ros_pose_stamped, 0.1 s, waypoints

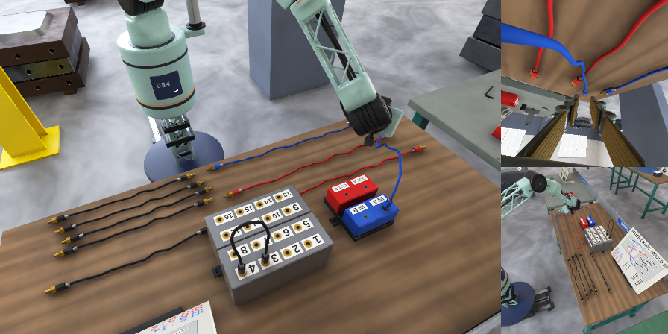R 793 634 64, -39 72 -57, -88 -48 0, 30. Base. Camera 1355 -116 721, -63 26 -73, 41 91 -3
pose: {position: {x: 0.7932, y: 0.6335, z: 0.0638}, orientation: {x: -0.762, y: 0.453, z: 0.398, w: 0.237}}
gripper: {position: 0.0296}
base: {forward: 0.0000, left: 0.0000, turn_left: 0.000}

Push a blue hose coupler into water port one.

pose: {position: {x: 0.7912, y: 0.6381, z: 0.0617}, orientation: {x: -0.763, y: 0.453, z: 0.396, w: 0.235}}
base: {forward: 0.0003, left: 0.0000, turn_left: 0.000}
